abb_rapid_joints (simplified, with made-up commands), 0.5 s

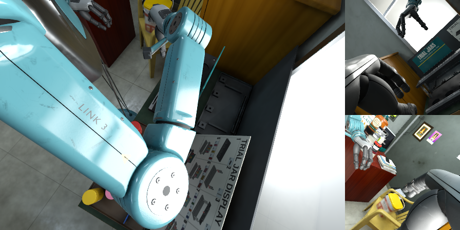R joints 5 54 -24 127 83 -50 -38, 319 -143 1206, 11 32 -94, 29 89 34, 96, tips 15 -12 123, 21 106 124, 4 106 125. L joints -26 50 -33 111 2 19 18, 246 141 1079, 42 -52 -74, -48 57 -67, 22, tips 15 -28 125, 21 -65 125, 4 -65 126. Torso joints 609. Base. Camera 85 -481 1578, 27 24 -93, 79 -61 7
T_ROB_R: MoveAbsJ [5.5,54.2,-23.9,127.1,83.3,-50.1,-38.1], v10, fine, tool0;
T_ROB_R: g_MoveTo 96.0;
T_ROB_R: Set_thumb [15.1,-12.0,123.1];
T_ROB_R: Set_index [21.2,105.6,124.2];
T_ROB_R: Set_middle [4.1,105.7,125.3];
T_ROB_L: MoveAbsJ [-26.0,49.9,-33.1,110.9,2.0,19.3,18.2], v10, fine, tool0;
T_ROB_L: g_MoveTo 21.7;
T_ROB_L: Set_thumb [14.8,-28.2,124.7];
T_ROB_L: Set_index [20.9,-65.0,125.5];
T_ROB_L: Set_middle [4.0,-64.9,125.7];
Set_torso [609.0];
Set_base [0.0,0.0,0.0];

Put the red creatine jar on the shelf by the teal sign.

T_ROB_R: g_MoveTo 71.9;
T_ROB_R: Set_thumb [15.0,-11.9,123.1];
T_ROB_R: Set_index [15.4,105.5,124.2];
T_ROB_R: Set_middle [6.1,44.3,78.7];
T_ROB_L: Set_thumb [14.9,-28.6,124.7];
T_ROB_L: Set_index [20.8,-64.2,125.5];
